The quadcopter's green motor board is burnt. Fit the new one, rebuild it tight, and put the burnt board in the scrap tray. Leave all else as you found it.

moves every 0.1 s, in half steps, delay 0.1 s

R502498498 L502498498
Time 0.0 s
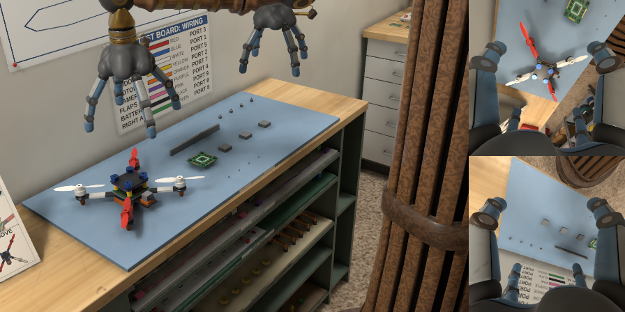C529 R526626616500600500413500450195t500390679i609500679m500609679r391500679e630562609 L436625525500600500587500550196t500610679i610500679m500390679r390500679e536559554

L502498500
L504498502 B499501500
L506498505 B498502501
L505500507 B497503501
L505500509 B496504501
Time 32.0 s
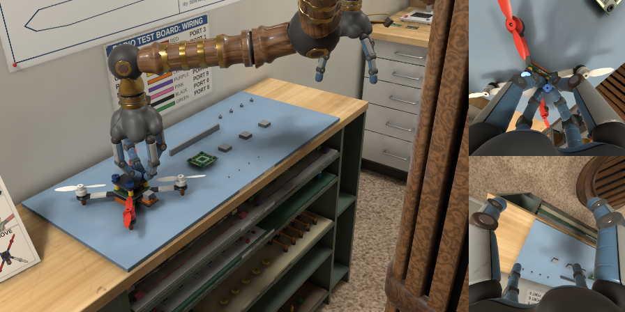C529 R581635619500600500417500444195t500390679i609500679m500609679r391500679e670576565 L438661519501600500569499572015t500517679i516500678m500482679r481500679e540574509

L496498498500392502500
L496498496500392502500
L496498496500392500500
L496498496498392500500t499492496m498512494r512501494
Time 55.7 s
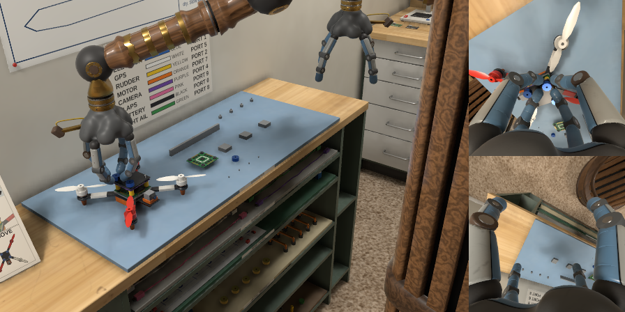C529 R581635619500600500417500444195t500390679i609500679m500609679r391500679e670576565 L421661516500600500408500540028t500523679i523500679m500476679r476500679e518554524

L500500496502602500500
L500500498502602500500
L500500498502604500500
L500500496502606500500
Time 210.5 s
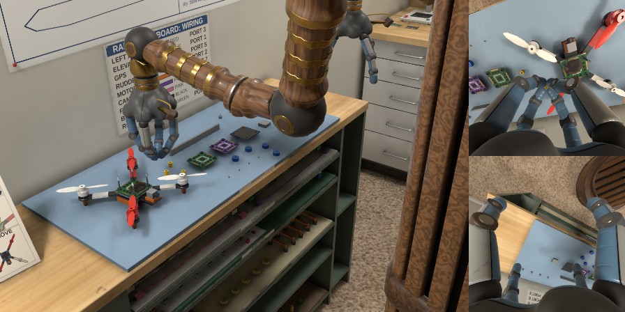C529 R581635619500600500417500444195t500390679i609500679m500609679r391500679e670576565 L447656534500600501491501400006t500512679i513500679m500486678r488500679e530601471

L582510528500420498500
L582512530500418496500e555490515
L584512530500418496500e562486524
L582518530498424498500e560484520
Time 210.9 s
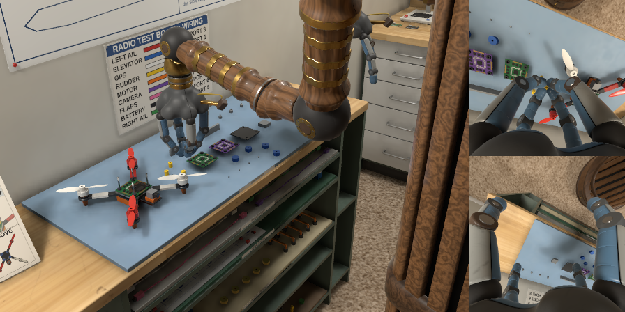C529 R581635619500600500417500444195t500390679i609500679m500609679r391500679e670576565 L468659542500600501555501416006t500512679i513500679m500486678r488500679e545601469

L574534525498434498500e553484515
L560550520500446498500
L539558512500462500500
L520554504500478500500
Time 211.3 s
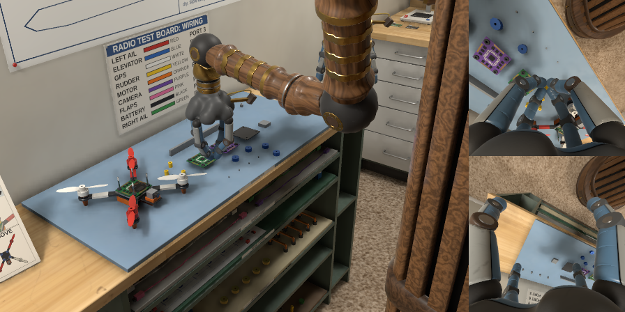C529 R581635619500600500417500444195t500390679i609500679m500609679r391500679e670576565 L482666547500600500585500447006t500512679i513500679m500486678r488500679e553599470

L506542501
L502528498t500496498i494500497m500506497r506500497
L500516496t500499500i499500500m500501500r501500500
L500508498t500501500i501500500m500499500r499500500
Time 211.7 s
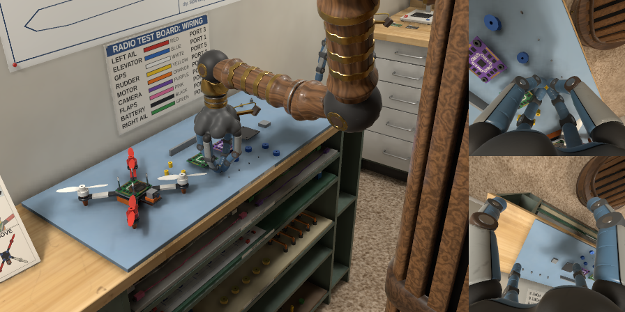C529 R581635619500600500417500444195t500390679i609500679m500609679r391500679e670576565 L484677548500600500590500456007t500512679i514500679m500486679r487500679e553599470

Lt500502500i502500500m500499500r499500500
Lt500502499i502500499m500498499r498500499
Lt500503499i503500499m500497499r498500499
Lt500506500i506500500m500493500r493500500
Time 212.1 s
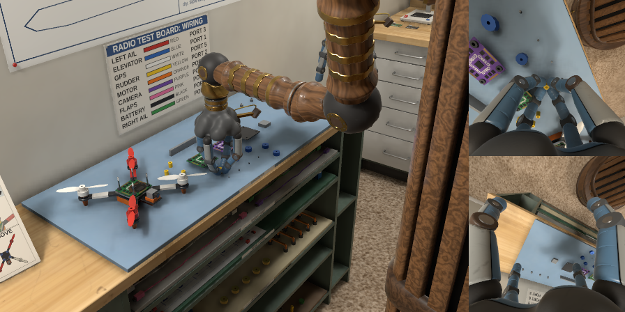C529 R581635619500600500417500444195t500390679i609500679m500609679r391500679e670576565 L484677548500600500590500455011t500514679i515500679m500484679r486500679e553599470

L498498496500498500500i505500500m500495500r494500500
Li503500501m500497501
hold
L500494496
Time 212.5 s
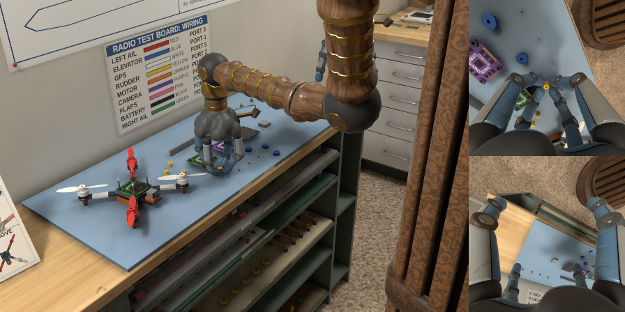C529 R581635619500600500417500444195t500390679i609500679m500609679r391500679e670576565 L484677548500600500590500456021t500520679i520500678m500479678r480500679e553599470

L500486496
L500474498
L500460498
L500444498e510492517
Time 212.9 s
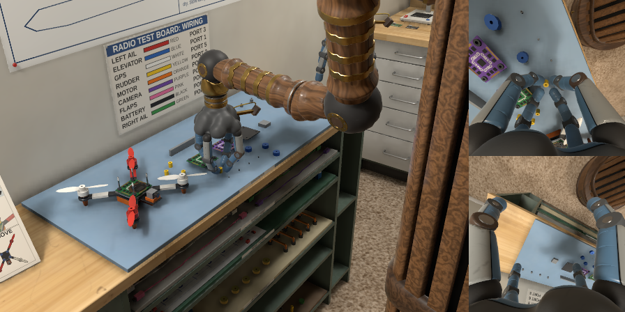C529 R581635619500600500417500444195t500390679i609500679m500609679r391500679e670576565 L484673548500600500590500456022t500520679i521500679m500479679r479500679e554599470

L500436498e512490521
L500440496e508490519
L498448496
L498462498
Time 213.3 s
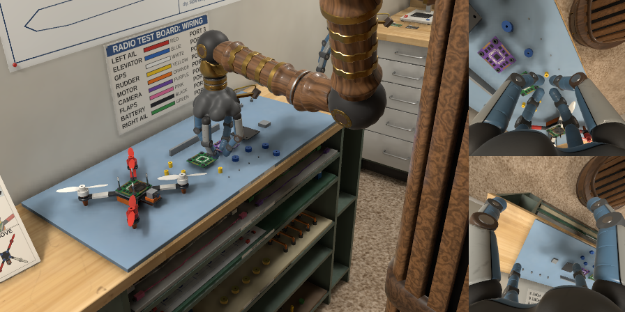C529 R581635619500600500417500444195t500390679i609500679m500609679r391500679e670576565 L485660548500600501590500456022t500520679i521500679m500479679r479500679e556598472

L498476498
L500488496
L500496496
hold
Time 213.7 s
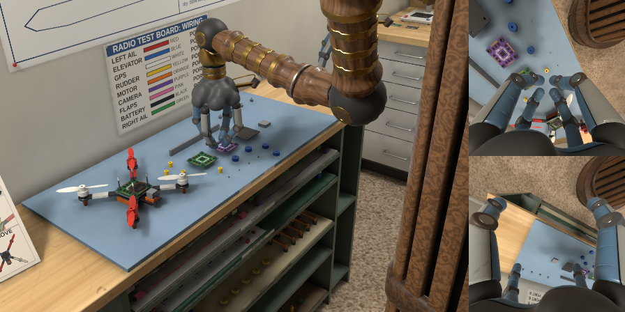C529 R581635619500600500417500444195t500390679i609500679m500609679r391500679e670576565 L484656548500600500590500456022t500520679i521500679m500479679r479500679e557597473

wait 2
Lt500509503i513500505m500491503r487500505
Lt500535509i542500509m500465508r455500510
Lt500557507i590500499m500434506r408500498
Lt500571498i600500482m500424497r400500482
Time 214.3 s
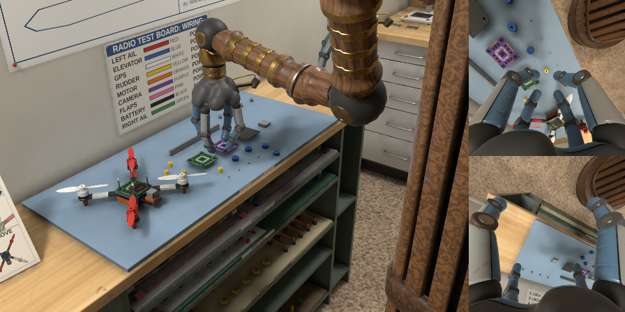C529 R581635619500600500417500444195t500390679i609500679m500609679r391500679e670576565 L484656548500600500590500456063t500542686i545500687m500460685r453500687e557597473

Lt500557492i581500472m500443492r427500477
Lt500534492i544500476r465500482
Li520500486r486500490
Li509500493r494500495
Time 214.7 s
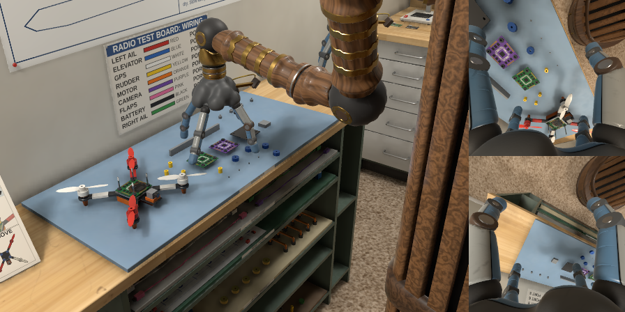C529 R581635619500600500417500444195t500390679i609500679m500609679r391500679e670576565 L484656548500600500590500456196t500610680i642500661m500392680r366500668e557597473

Lt500496499m500500499r488500490
L495498493500496500500t500486500m500506500
L487498489500490500500m500511500
L472500481500478500500t500490500m500511500
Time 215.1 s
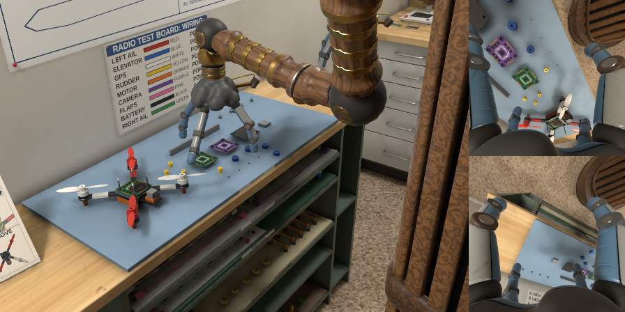C529 R581635619500600500417500444195t500390679i609500679m500609679r391500679e670576565 L483656547500600500591500459182t500599679i645500659m500397680r358500661e557597474

L458500474500466500500t500494499m500510499
L441500464500452500500t500495499m500510499
L426498457500440500500t500496500m500511500
L412498450500430500500t500494500m500512500e481474552
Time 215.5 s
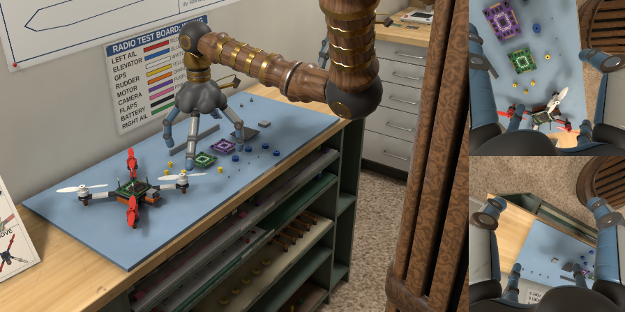C529 R581635619500600500417500444195t500390679i609500679m500609679r391500679e670576565 L473656541501600500599499487163t500592679i645500659m500409679r357500660e555596477

L407500445500424500500t500493500m500512500e474470560
L405500443500422502500t500492500m500512500
L403498443500422502500t500492500m500512500
L407498445500428502500t500492500m500512500
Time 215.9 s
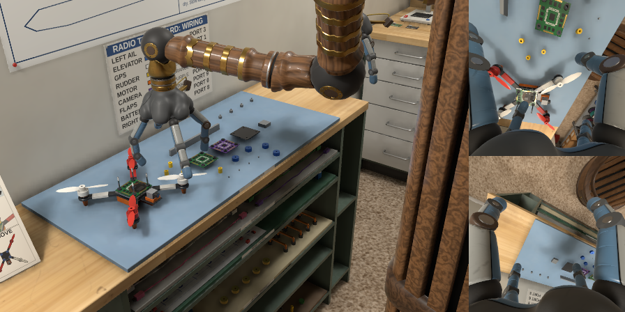C529 R581635619500600500417500444195t500390679i609500679m500609679r391500679e670576565 L450656529501600500586499550138t500582679i645500659m500425679r357500660e547588492

L414498450500436502500t500492500m500512500
L430498457500448502500t500492500m500512500
L443498465500462502500t500492500m500512500
L462498474498476502500t500491500m500512500
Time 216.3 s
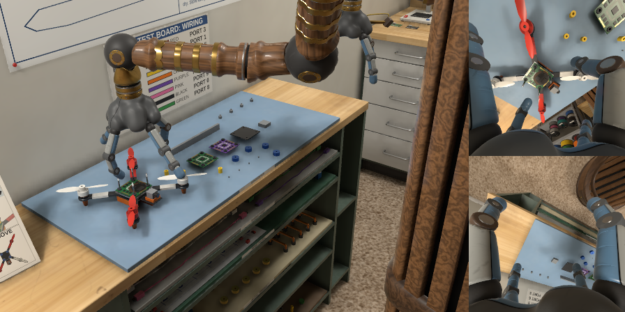C529 R581635619500600500417500444195t500390679i609500679m500609679r391500679e670576565 L435656521501600501562498579116t500574679i645500659m500438679r357500660e538584499

L477498484500486502500t500488500m500511500
L489498493t500488500m500505500
Lt500488500m500504500
Lt500488500
